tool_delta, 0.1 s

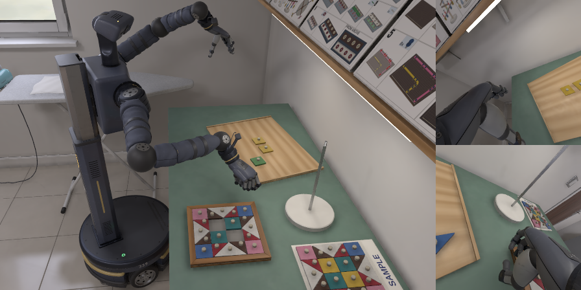R 132 877 1004, 4 100 -3, 86 -5 -51, 13, tips 18 27 107, 18 67 107, 6 44 74, -10 40 66, -21 40 59. L 29 522 1547, 0 100 0, -87 0 -49, 96, tips 15 12 123, 21 -106 124, 4 -106 125, -13 -107 122, -28 -104 102. Base. Camera 1740, 1 56 83, 100 -2 0

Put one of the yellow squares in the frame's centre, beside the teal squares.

R550491499500500497500t500500500i500500500m500500500r500500500l500499501 L500500500
